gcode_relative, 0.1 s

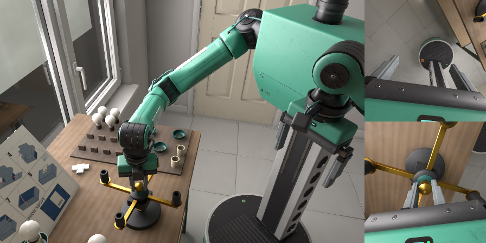R 623 -96 138, 0 0 -100, -92 40 0, 27. L 411 254 443, 0 0 -100, 0 -100 0, 110. Base. Camera 850 454 840, -45 -66 -60, -84 54 4

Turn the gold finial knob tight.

T1 G91 G1 X-0.4 Y0.2 Z-0.1 A0.0 B0.0 C-1.7 S16.7
